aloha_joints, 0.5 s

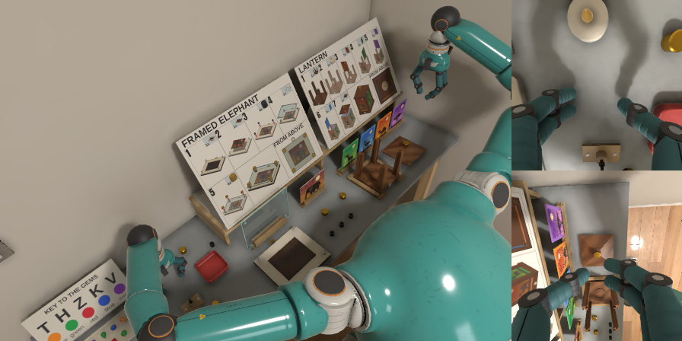R joints -5 108 63 91 -71 116 12, 398 -484 245, 0 1 -100, -99 -10 -1, 17, tips 0 -17 145, 12 16 147, -12 16 147. L joints 110 102 -92 96 -77 75 -72, 486 479 22, 1 -1 -100, 4 -100 1, 49, tips 0 34 145, 12 -33 147, -12 -33 147. Torso joints 353. Base. Camera -117 454 975, 60 -32 -73, -58 -81 -12
[1.928, 1.784, -1.605, 1.671, -1.338, 1.312, -1.249, 0.39, 0.000, 0.034, 0.145, 0.012, -0.033, 0.147, -0.012, -0.033, 0.147, -0.085, 1.890, 1.100, 1.581, -1.247, 2.022, 0.214, 0.13, 0.000, -0.017, 0.145, 0.012, 0.016, 0.147, -0.012, 0.016, 0.147, 0.353, 0.000, 0.000, 0.000]

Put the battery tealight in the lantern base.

[1.984, 1.809, -1.536, 1.660, -1.320, 1.441, -1.254, 0.40, 0.000, 0.034, 0.145, 0.012, -0.033, 0.147, -0.012, -0.033, 0.147, -0.085, 1.890, 1.100, 1.581, -1.247, 2.022, 0.215, 0.13, 0.000, -0.017, 0.145, 0.012, 0.016, 0.147, -0.012, 0.016, 0.147, 0.353, 0.000, 0.000, 0.000]
